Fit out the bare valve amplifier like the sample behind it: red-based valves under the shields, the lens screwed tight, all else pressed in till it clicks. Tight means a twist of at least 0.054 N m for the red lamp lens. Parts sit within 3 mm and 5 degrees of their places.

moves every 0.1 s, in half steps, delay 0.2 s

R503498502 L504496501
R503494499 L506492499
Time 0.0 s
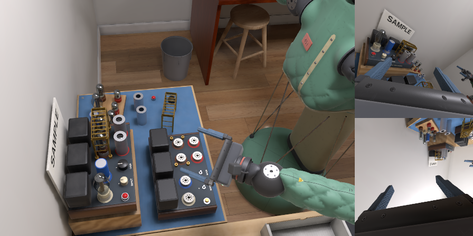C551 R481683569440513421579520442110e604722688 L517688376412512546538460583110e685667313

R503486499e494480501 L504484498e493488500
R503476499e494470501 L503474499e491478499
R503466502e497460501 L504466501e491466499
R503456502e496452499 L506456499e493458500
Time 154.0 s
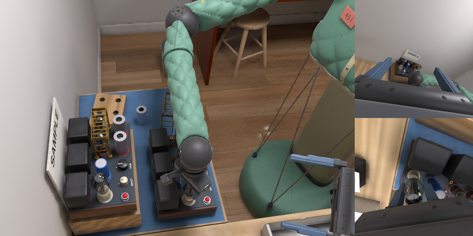C551 R520737369500600500436500577043e513670496 L555635321404512526520460589110e733613295

R502520501
R501524503
R501526503
R501522503 L502496501
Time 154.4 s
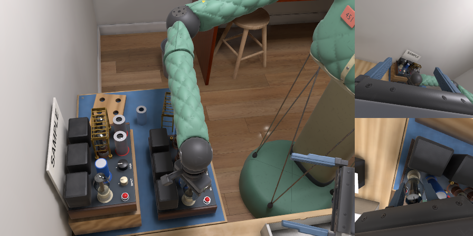C551 R520738369500600500436500577043e514671495 L555635321404511526520460589110e733613295

R501514503
R501504503
R501498503
R501494503
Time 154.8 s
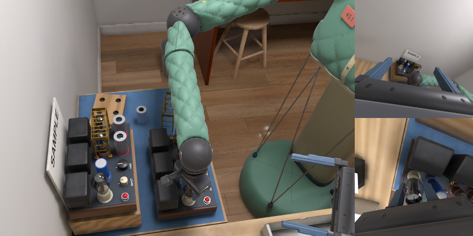C551 R520738369500600500436500577043e514671495 L555635321404512526520460589110e733613295

R501492503
hold
hold
hold
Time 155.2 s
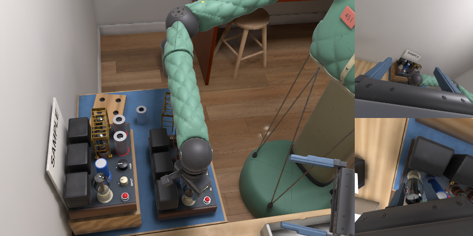C551 R520738369500600500436500577043e514670496 L555635321404512526520460589110e733613295

R502496504
hold
R502496504500500500500
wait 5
R501496503500500500512
hold
hold
hold
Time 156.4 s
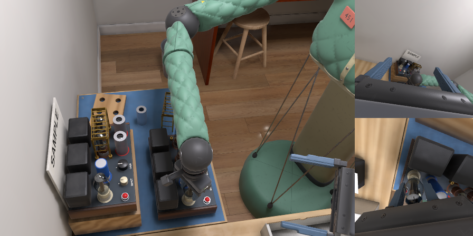C551 R520738369500600500436500577043e514670496 L555635321404512526520460589110e733613295

hold
hold
R502482504
R501462503
R501436503498500499500
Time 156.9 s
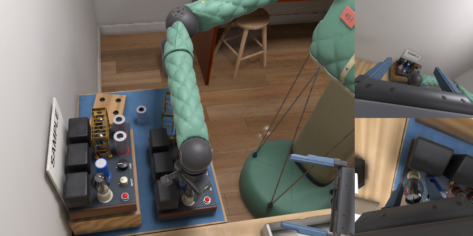C551 R520738369500600500436500577055e514670496 L555635321404512526520460589110e733613295

R499418504498502499500
R496412517499514502500
R487422533496530502500
R475440558487556508500
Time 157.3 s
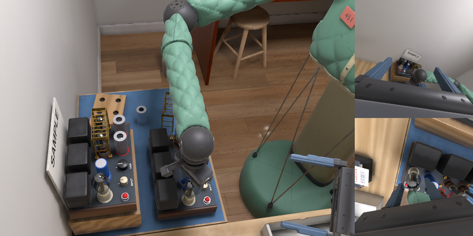C551 R520724369500600499437500577055e512665497 L555635321404512526520460589110e733613295

R464466577478574511500
R459484586468584515500e491532613
R457494587462588513500e500548616
R461504585463584508500
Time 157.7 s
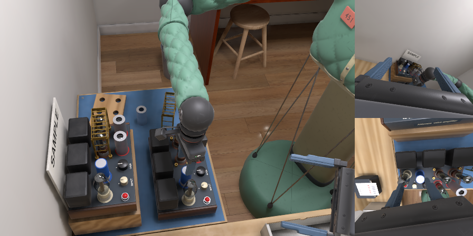C551 R514714382491599489476508597055e508661511 L555635321404512526520460589110e733613295

R461506589463586501500
R460506594467588495500
R459508598472590488500
R461508599475590483500
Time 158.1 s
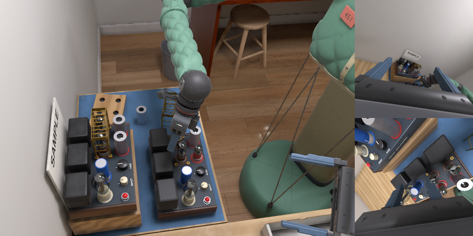C551 R505714400474593474535534587055e509670537 L555635321404512526520460589110e734613295

R463508601476588481500
R462508602477588480500
R463508601479588478500
R462508602477590477500
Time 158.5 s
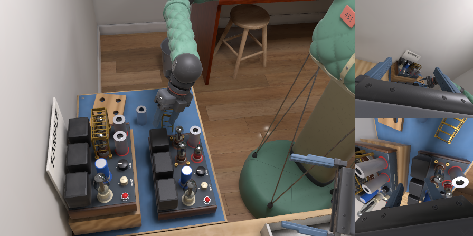C551 R497716421469592476583538541055e514679558 L555635321404512526520460589110e733614295

R464510602474588478500
R464512599471586478500
R462518598467586480500
R466528588467578485500
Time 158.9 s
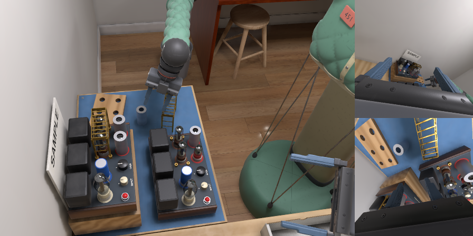C551 R489719442471593479594524475055e522684575 L555635321404512526520460589110e733614295

R471540577470568487500
R481544552480546491500
R488544528488526497500
R494532513
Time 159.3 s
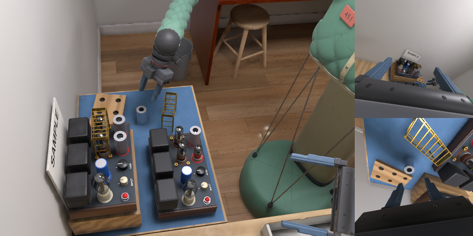C551 R482726459469591474569503427055e532689593 L555635321404512526520460589110e734614295

R499516504
R501502503500500500500
hold
hold
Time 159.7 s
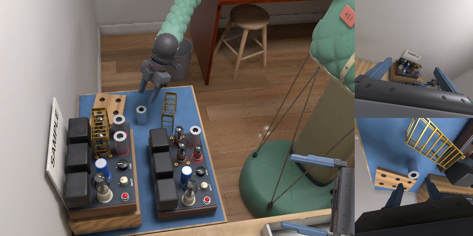C551 R481732461468591473563500422055e536691596 L555635321404512526520460589110e733614295

hold
R498510499
R493526495
R487548491499502502500
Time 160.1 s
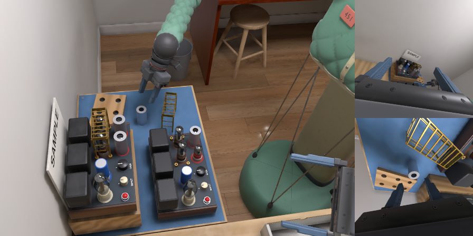C551 R481732461468591473563500422055e536691597 L555635321404512526520460589110e733614295

R480564486
R480574484
R481570485
R485556490
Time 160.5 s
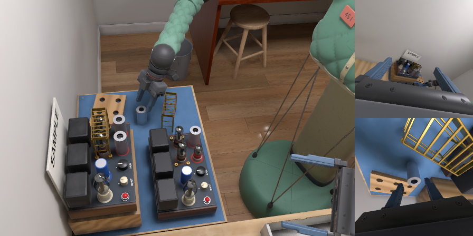C551 R477743458467591473562499422055e537696593 L555635321404512526520460589110e733614295

R490538493
R494518498
R498510499
hold
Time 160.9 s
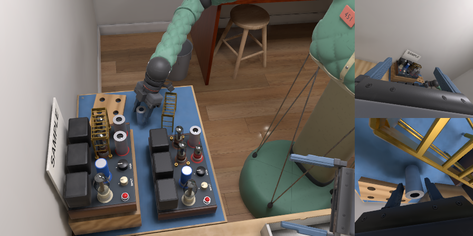C551 R474754456467591473562500422055e538701589 L555635321404512526520460589110e733614295

hold
R501498503500500500472
hold
hold
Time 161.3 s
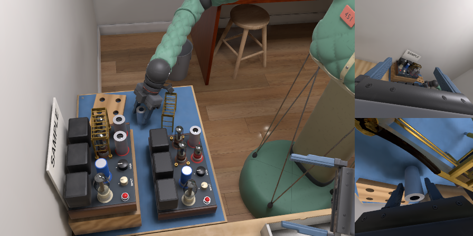C551 R474755456467591473562500422055e538702589 L555635321404512526520460589110e733614295

hold
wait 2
R501480503
R501458503e485484494
R501424503
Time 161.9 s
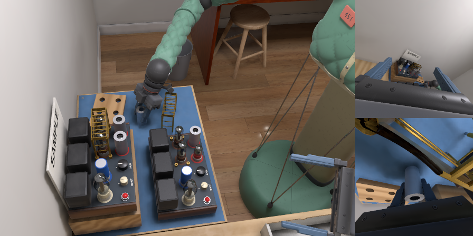C551 R474755456467591474562500422038e538702588 L555635321404512526520460589110e733614295

R503398499
R510376492500498500500
R522370481500496500500
R546382461503494499500
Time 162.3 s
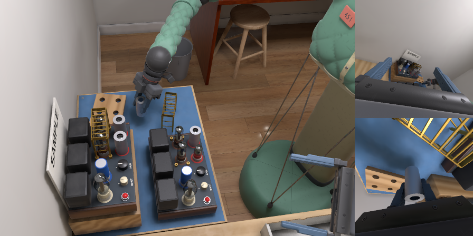C551 R474738455467590473562500422038e535696590 L555635321404512526520460589110e733614295

R568402440504492501500
R585430425509490501500
R594454416509488501500
R601472409506486502500
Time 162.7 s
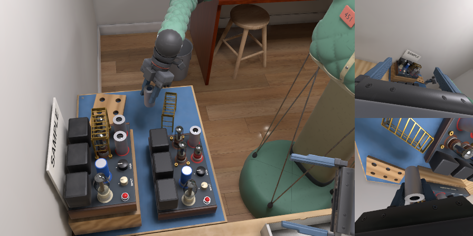C551 R485716445467591474566502425038e528691583 L555635321404512526520460589110e734614295

R604480409500484500500
R604486409495484497500
R604492409491484496500
R598508414492484497500
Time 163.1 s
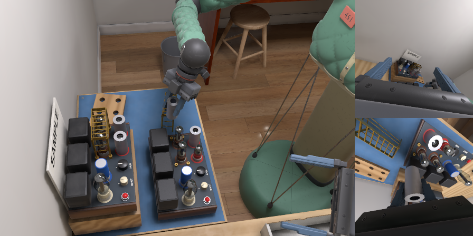C551 R506710426470592474573505432038e523694564 L555635321404512526520459589110e733614295

R582524426494486498500
R555540451
R527548478498496499500
R509536497
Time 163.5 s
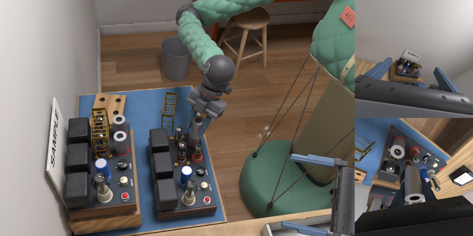C551 R525713408475591466580500440038e523701547 L555635321404512526520460589110e733614295

R502518504
hold
hold
hold
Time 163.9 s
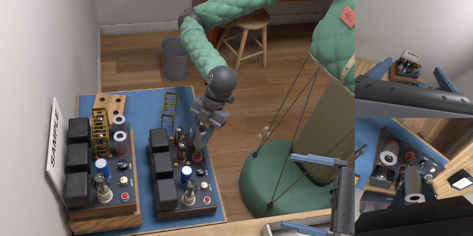C551 R527720406475591466581500441038e525705546 L555635321404512526520460589110e733613295

hold
hold
hold
R501510503
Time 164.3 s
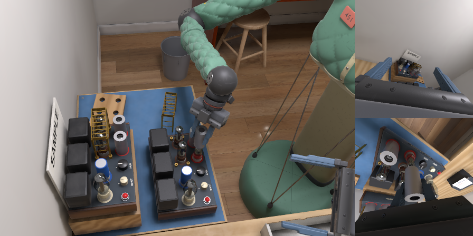C551 R527720406475591466581500441038e526705545 L555635321404512526520460589110e733614295

R501526503
R501546503
R501558503499500502500e514518507
R502562504e514518507
R501552503
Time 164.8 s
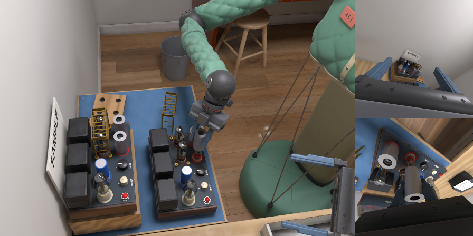C551 R526726406475591466581500441038e527707547 L555635321404512526520460589110e733613295

R503536502
R503520502
R501508503
R499504502
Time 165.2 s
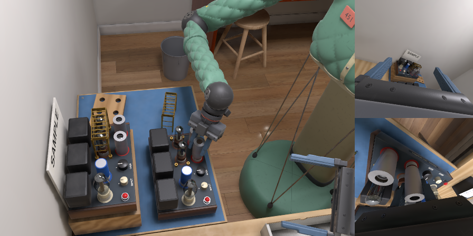C551 R527737406475591466581500441038e530711549 L555635321404512526520460589110e733613295

R501502503
R501502503
R501500503
hold
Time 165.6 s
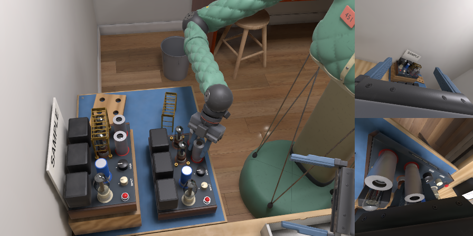C551 R527739406475591466581500441038e530711549 L555635321404512526520460589110e733613295

hold
R502504501
R500510500
R499514502
R499514502
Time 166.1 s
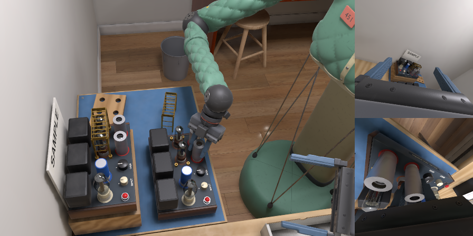C551 R527740406475591466581500441038e531712549 L555635321404512526520460589110e733613295

R500514500
R498518499
R498524499
R498530499
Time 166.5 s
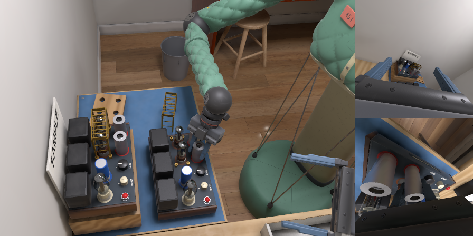C551 R527742406475591466581500441038e531712549 L555635321404512526520460589110e733613295

R497530498
R497528498
R498518499 L499498502
R499508502
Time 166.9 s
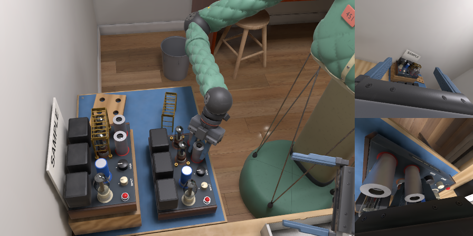C551 R527742406475590466581500441038e531713549 L556635321404512526520460589110e733613295

R499500502
R501496503
R501494503
hold
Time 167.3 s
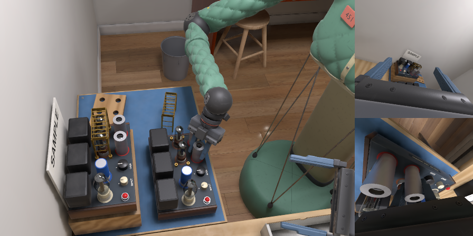C551 R527742406475590466581500441038e531713550 L555635321404512526520459589110e733614295

hold
hold
R501496503
hold
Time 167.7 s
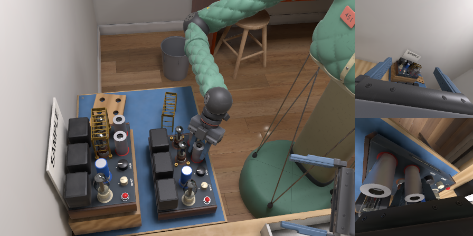C551 R527742406475590466581500441038e531713550 L555635321404512526520460589110e733613295

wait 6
R501496503500500500514
hold
hold
hold
hold
hold
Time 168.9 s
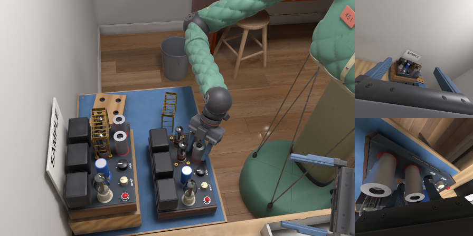C551 R527742406475590466581500441052e531713550 L555635321404512526520460589110e733613295

R502484501
R501466503
R501440503
R499422509500498500500
R490416525501492498500
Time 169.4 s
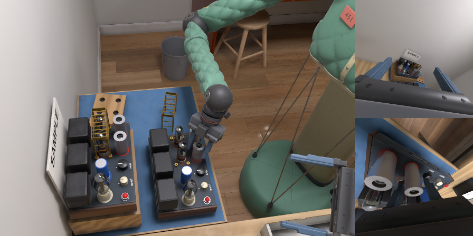C551 R527738406475590466581500441052e531712549 L555635321404512526520460589110e733613295

R481422550503488499515
R467444580508480503500
R456472603513474506500
R448494615514472507500
